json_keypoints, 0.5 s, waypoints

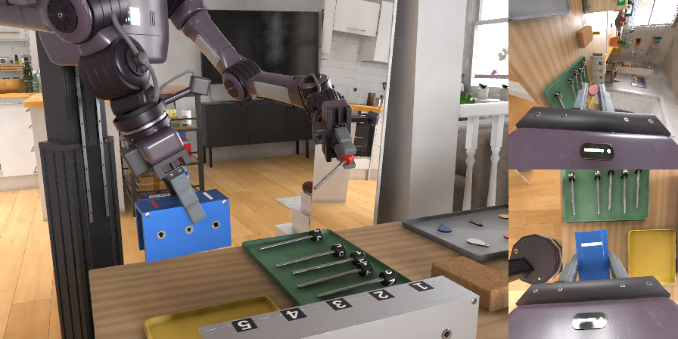R 542 -381 115, 22 35 -91, 80 -60 -4, 53. L 675 -83 144, 52 -78 -34, 12 -33 94, 19. Camera 934 -895 303, -48 85 -21, 88 48 -2
{"right": {"points": [516.4, -422.5, 224.2, 513.2, -359.1, 116.1, 571.5, -402.4, 113.5]}, "left": {"points": [612.5, 10.3, 185.1, 677.4, -89.8, 161.9, 672.7, -77.1, 125.8]}}

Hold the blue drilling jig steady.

{"right": {"points": [573.0, -366.7, 233.0, 591.9, -302.5, 128.6, 626.2, -354.6, 121.6]}, "left": {"points": [625.2, 41.6, 189.2, 695.0, -54.2, 168.0, 694.1, -48.6, 148.9]}}
